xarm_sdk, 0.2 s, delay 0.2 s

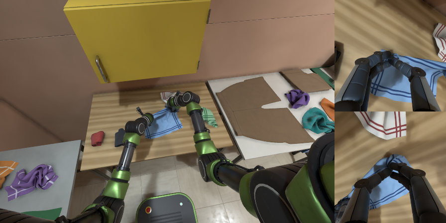R 668 -128 873, 32 7 -95, -32 -93 -18, 0, tips 0 -5 143, 12 6 145, -12 5 144. L 622 55 868, 58 13 -80, 39 -91 14, 0, tips 0 4 142, 12 -6 145, -12 -3 144. Base. Head -9 54. Camera 106 -11 1654, 57 -9 -82, -15 -99 0
right.set_servo_cartesian([667.7, -127.7, 873.5, -169.4, -15.9, -22.0])
right.set_gripper_position(0)
right.move_thumb(0.0, -5.2, 142.6)
right.move_index(11.5, 6.3, 145.1)
right.move_middle(-11.5, 5.1, 144.5)
left.set_servo_cartesian([622.1, 54.9, 868.3, 169.8, -35.5, 29.3])
left.set_gripper_position(0)
left.move_thumb(0.0, 3.7, 141.7)
left.move_index(11.5, -6.2, 145.1)
left.move_middle(-11.5, -3.3, 143.8)
base.move(0.0, 0.0, 0.0)
head.move(-8.7, 54.5)

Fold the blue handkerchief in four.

right.set_servo_cartesian([635.0, -137.2, 861.9, -173.8, -12.1, -14.8])
right.move_thumb(0.0, 3.8, 138.2)
right.move_index(11.5, -2.1, 141.8)
right.move_middle(-11.5, -2.1, 141.3)
left.set_servo_cartesian([591.6, 47.0, 854.9, 166.2, -40.4, 32.3])
left.move_thumb(0.0, -4.1, 137.8)
left.move_index(11.5, 2.3, 141.4)
left.move_middle(-11.5, 1.3, 141.3)
base.move(0.1, 0.0, 0.0)
head.move(-8.7, 54.4)
